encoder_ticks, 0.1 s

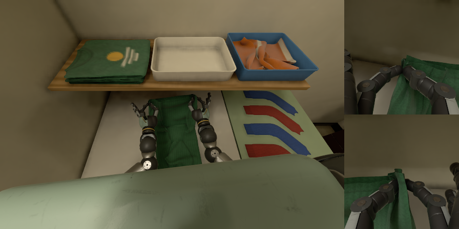R joints -20 23 -29 120 32 -8 96, 531 -187 971, 100 4 -4, 4 -100 2, 0, tips 0 -10 146, 23 78 145, 0 8 148, -23 77 145. L joints -6 18 -56 114 58 -11 91, 517 78 969, 100 0 -6, 0 -100 6, 0, tips 0 11 144, 23 -84 143, 0 -6 146, -23 -86 142. Torso joints 799. Base. Head -6 59. Camera 120 -9 1510, 51 -6 -86, -11 -99 0
1826,2312,1720,3410,2417,1953,3145,0,0,-10,146,23,78,145,0,8,148,-23,77,145,1982,2251,1415,3345,2705,1923,3087,0,0,11,144,23,-84,143,0,-6,146,-23,-86,142,799,0,0,2048,1976,2717

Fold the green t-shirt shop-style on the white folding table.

1814,2317,1719,3419,2422,1958,3144,0,0,23,123,23,78,145,0,-42,107,-23,78,145,1974,2250,1408,3351,2712,1932,3081,0,0,-20,124,23,-89,140,0,38,110,-23,-87,141,799,6,1,2048,1976,2717
